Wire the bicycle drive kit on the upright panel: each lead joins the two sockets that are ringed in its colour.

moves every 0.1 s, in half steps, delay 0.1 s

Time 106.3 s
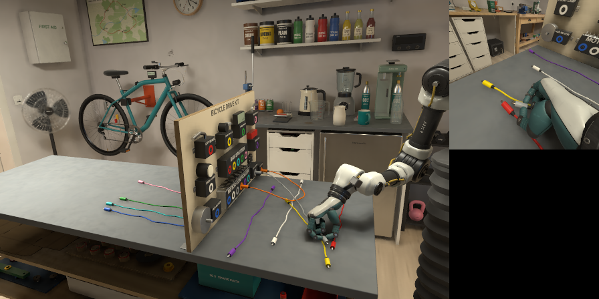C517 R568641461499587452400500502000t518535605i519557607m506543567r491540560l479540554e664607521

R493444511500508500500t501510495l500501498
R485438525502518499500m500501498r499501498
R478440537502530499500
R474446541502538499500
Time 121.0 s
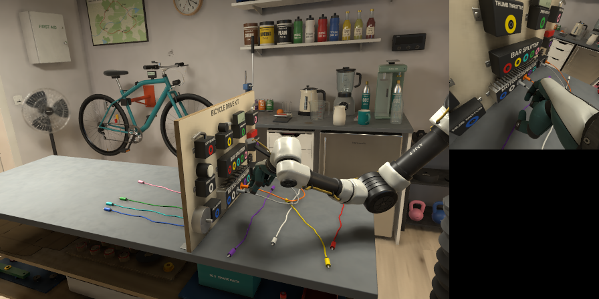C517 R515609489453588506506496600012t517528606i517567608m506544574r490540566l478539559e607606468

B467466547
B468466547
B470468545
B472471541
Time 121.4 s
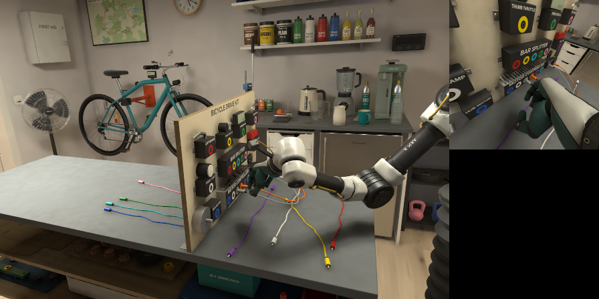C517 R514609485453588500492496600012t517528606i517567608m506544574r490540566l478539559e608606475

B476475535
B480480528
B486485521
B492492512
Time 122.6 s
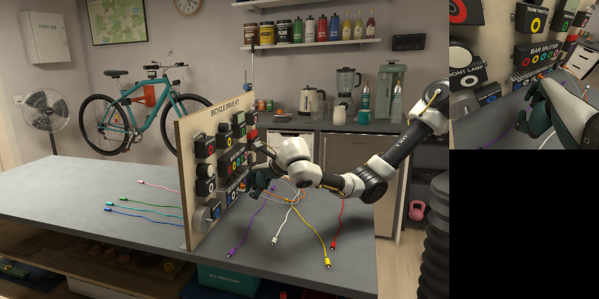C517 R513609480453588494480496598012t517528606i517567608m506544574r490540566l478539559e607606483

hold
R501500495500494500500
R500504493500488500500
R500508488500482500500
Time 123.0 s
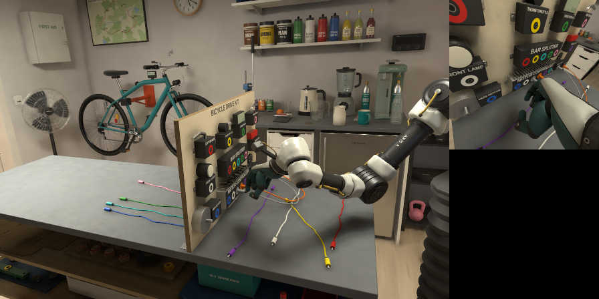C517 R513609479454588493479496598012t517528606i517567608m506544574r490540566l478539559e607606483

R500510484499478498500
R500514477497470499500
R497516472497464499500
R496522470497460499500
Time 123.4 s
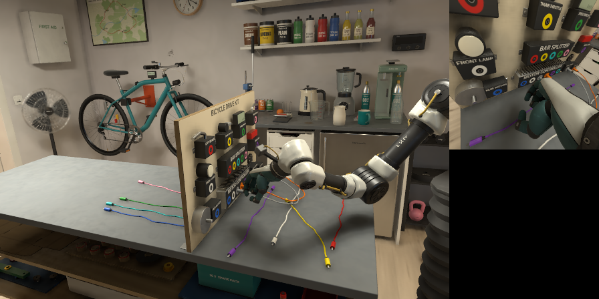C517 R512612476456589486465497594012t517528606i517567608m506544574r490540566l478539559e609608485

R494522471497458499500
R492522472497458499500
R491520473498458501500
R487520475498458501500
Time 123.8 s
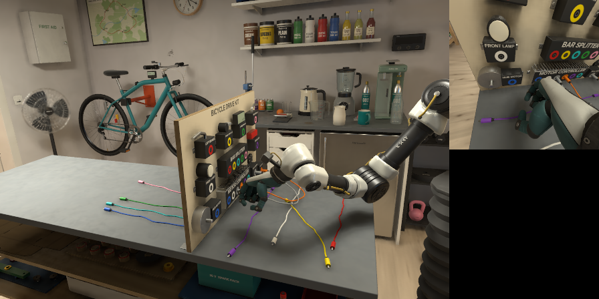C517 R511617470462589473440499580012t517528606i517567608m506544574r490540566l478539559e612609491

R484520477498458501500
R480518482498460501500
R477516486498462501500
R479514492498468501500
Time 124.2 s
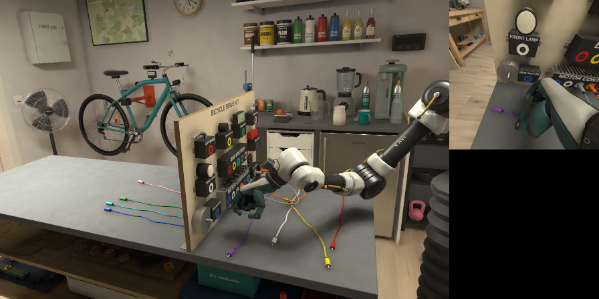C517 R508622465471588463420500560012t517528606i517567608m506544574r490540566l478539559e613608496

R481510495498474501500
R485506498498482501500
R489502497498488501500
R495498499498494501500
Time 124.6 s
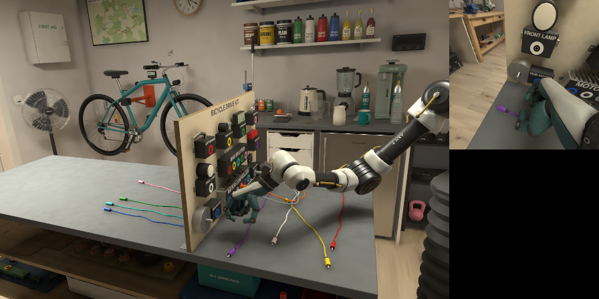C517 R504625464479588457410500544012t517528606i517567608m506544574r490540566l478539559e610606499

R500498500
hold
hold
hold
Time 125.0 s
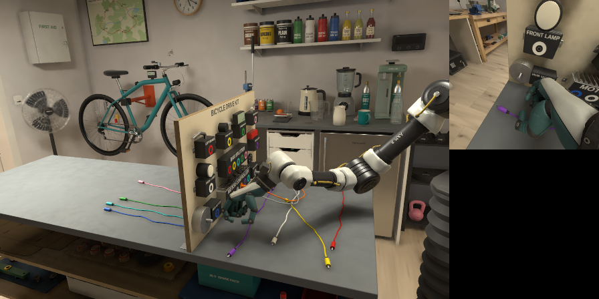C517 R503625464480587456409500541012t517528606i517567608m506544574r490540566l478539559e610605500

R503514477500504500500
R499532456500510500500
R487544440500514500500
R477542442501516502500
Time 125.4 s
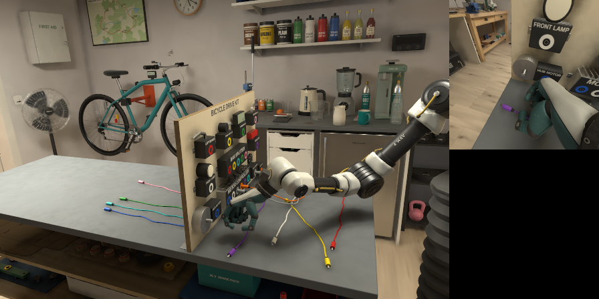C517 R502630458478587457411500545012t517528606i517567608m506544574r490540566l478539559e610607494

R482544457500512500500
R492544479500508500500
R498534497
R503524501
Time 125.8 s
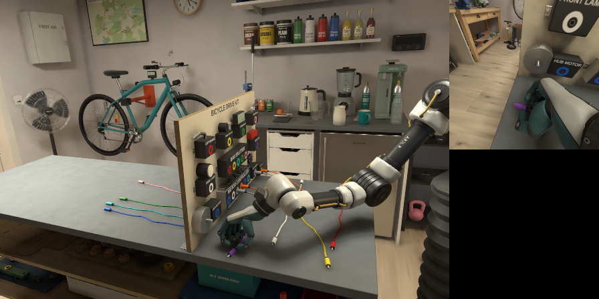C517 R499639451475588458414500551012t517528606i517567608m506544574r490540566l478539559e609608481

R503514501
R503510501
R502504499
hold
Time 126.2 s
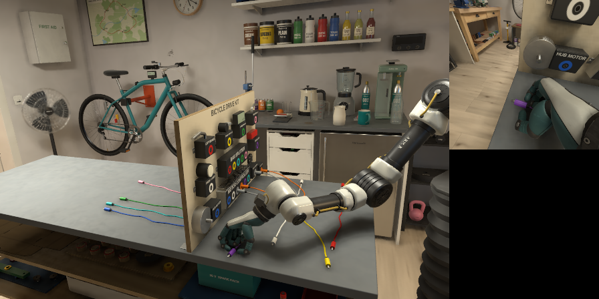C517 R498642452475587458414500552012t517528606i517566608m506544574r490540566l478539559e610608481

hold
Rt500505500i500495500
hold
hold
Ri501495500
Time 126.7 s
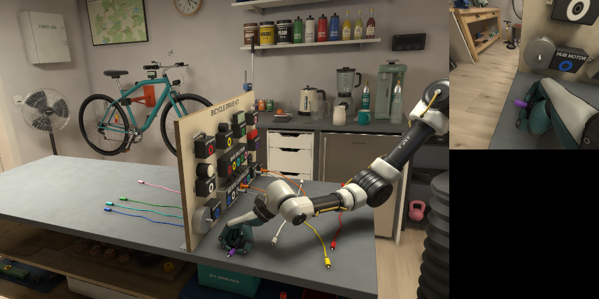C517 R498642452475587458414500552006t518532606i518563608m506544574r490540566l478539559e610608480

hold
Rt500501500i501495500
Rt500502500i500495500
Rt500499500i499500500
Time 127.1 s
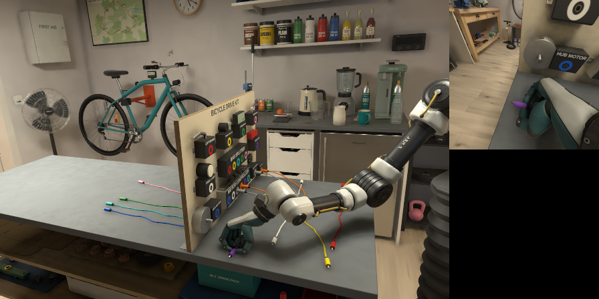C517 R498642452475587458414500552003t518533606i519558608m506544574r490540566l478539559e610608480

Rt500501499i500499499m500500499r500500499
Rt501504498i501497498m500500497r500500497l501501498
Rt501505498i501495498
Rt500504498m500500497r500500497l501501497
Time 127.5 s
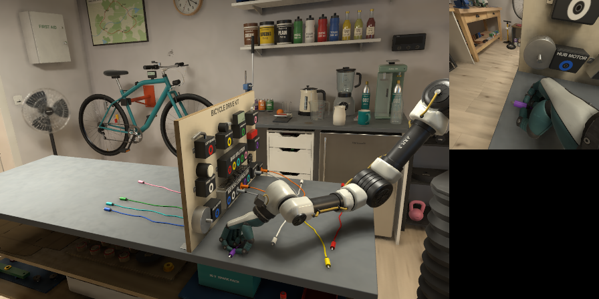C517 R498643452475587458414500552002t518534605i519557607m507544572r490540564l479539558e610608480

Rt500505498i501494498m500500497r500500497
Rm500500497l500500498
Rm500500497r500500497l500500498
Rt500505498m500500497l500500498
R502494499t500508497i501491496m500500497r500501497l500501498
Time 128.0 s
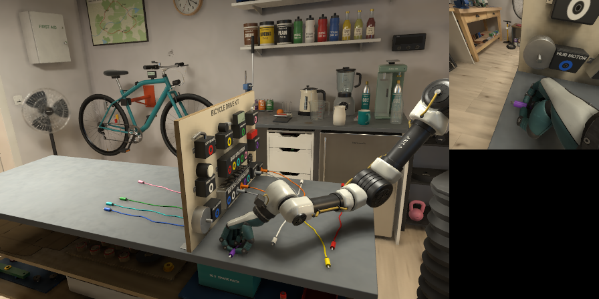C517 R499643452475587458414500552001t518535605i519557607m507544568r490540561l479540555e610608480

R503486498t501510496i502490495m500500497r500501497l500501498
R502476499t501511495i502489494m500500497l500501498
R502464499t501508497i501492496r500501498l500501498
R504452500t501505498i498495497m500501498
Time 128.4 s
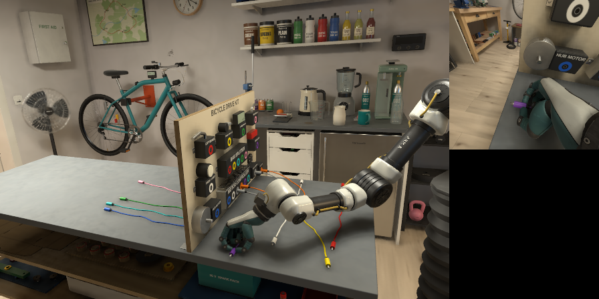C517 R499641451475587458414500552001t517535606i521556608m507544565r490541558l478541552e610608481

R510438497499502503500r500501499
R517424494499506505500r500501499
R528412488499510510500r500502499
R538398486498512513500
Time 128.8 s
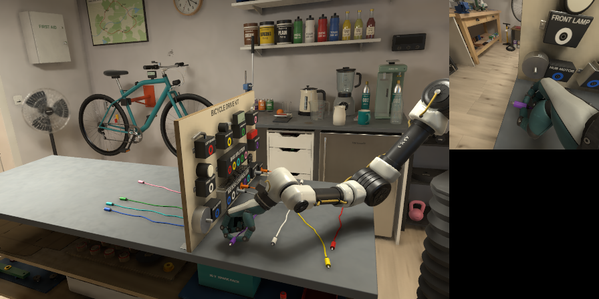C517 R500630451473587459415499553001t517534606i519556608m507545563r490542556l478542551e610608482

R543390486498514515500t501506497i501494497
R544386492496514516500t501508496i501493496
R545386494496514516500t502509496i502492496
R548386495493516516500t502510495i502491495
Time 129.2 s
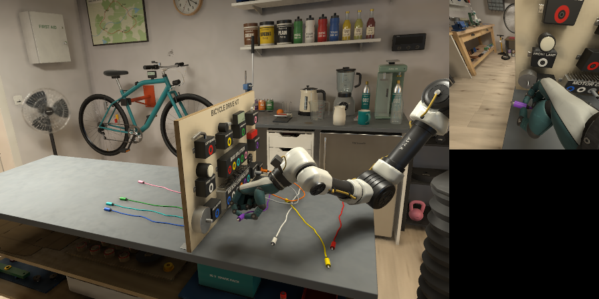C517 R507610449461583460421492561001t517534606i519556608m507545563r490543556l478542551e612610480

R549386496493516516500t502511495i502490495
R551388500493516516500t502511494
R553388503494516517500
R554390505492516519500i502490494
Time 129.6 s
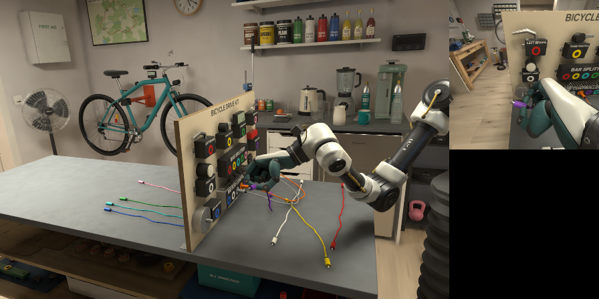C517 R515588449448576461429487569001t518535606i519556608m507545563r490543556l478542551e613610474

R556390508491514517500
R557392510491514517500
R559392513491516517500
R560394515491516517500
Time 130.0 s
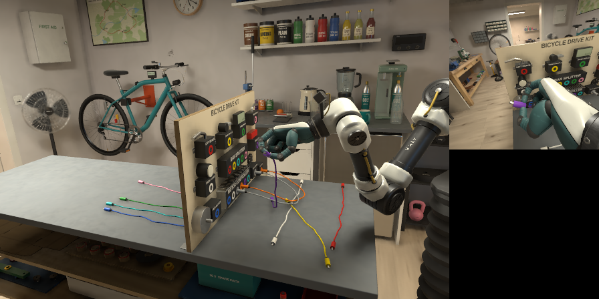C517 R526567451435567463439483577001t518535606i523556608m507545563r490543556l478542551e611607465

R561396517491516517500
R563398520490516518500
R565400524489516516500
R568402527489516516500
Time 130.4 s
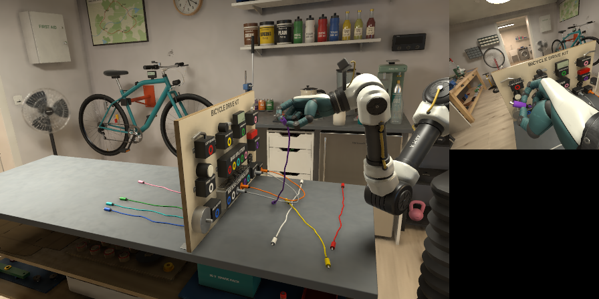C517 R537546454424556467450482585001t517535606i523556608m507545563r490543556l478542551e609600452

R569404529489516516500
R572408531489516516500t503511494i498489493
R576410534489518516500
R578416537488520514500
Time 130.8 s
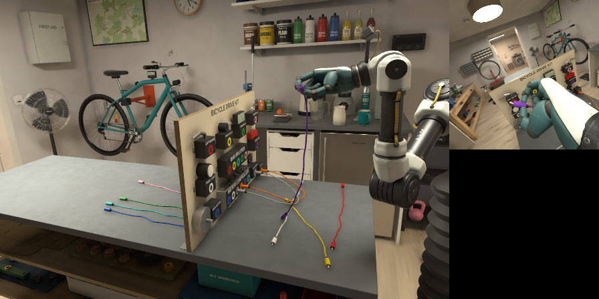C517 R550527461415545472461484591001t517535606i523556608m507545563r490543556l478542551e605588439

R581422542486520515500
R587432548487522513500
R594448556486526511500
R592466557487530505500
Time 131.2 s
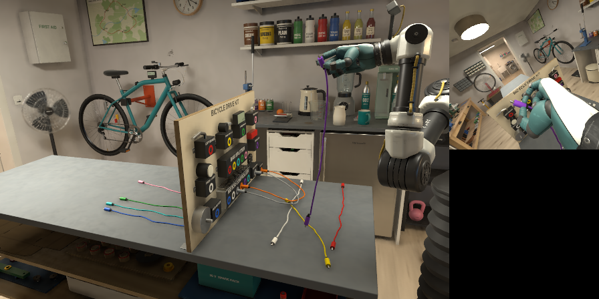C517 R565512469408534480475489596001t518535606i521556608m507545563r490543556l478542551e604571428

R583484557489532504500
R550490537496534498500
R501484506505536492500
R456482473512536488500
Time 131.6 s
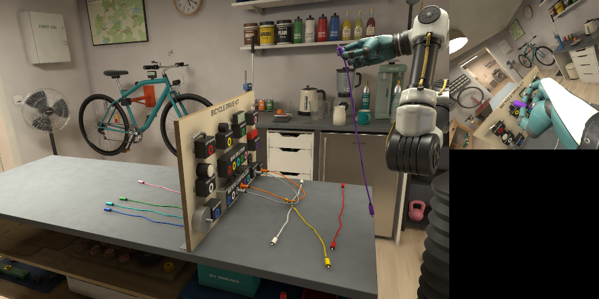C517 R580508481405531497496497600001t518535606i521556608m507545563r490543556l478542551e604561423

R432488452516532488500t503508496i499493496
R430498449517524490500t502505498i499495498
R442502453515518491500t501506497i499494497
R456502461512512493500t501507496
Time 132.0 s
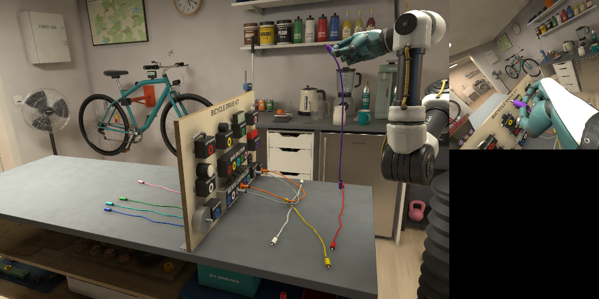C517 R569506475410538521517487598001t519535606i519556608m507545563r490543556l478542551e604569426

R465500469509510495500t501508496i501492496
R475500478505506497500t501505498i501496498
Rt500505498
hold
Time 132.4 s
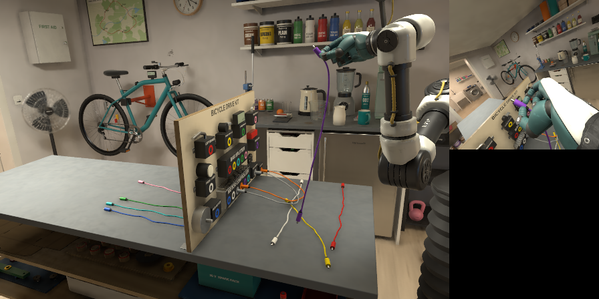C517 R561507469414540531524479595001t520535606i518556608m507545563r490543556l478542551e604572428

hold
hold
hold
hold
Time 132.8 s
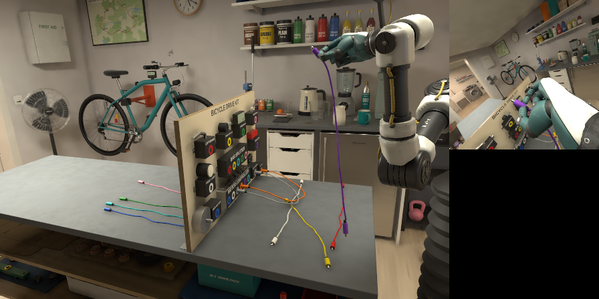C517 R561507468414540531524479595001t519535606i519556608m507545563r490543556l478542551e604572428

R506496499
hold
hold
hold
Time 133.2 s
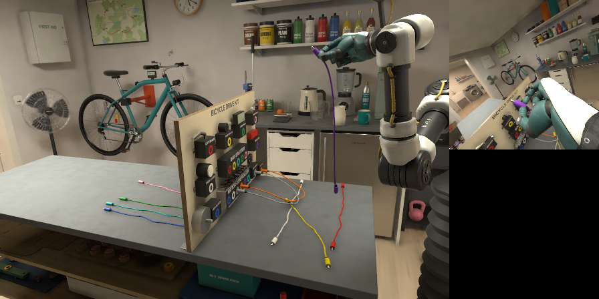C517 R561507468414540530524479595001t519535606i519556608m507545563r490543556l478542551e604572428

hold
R504494500
R504480500e500486504
R504462500e501466506
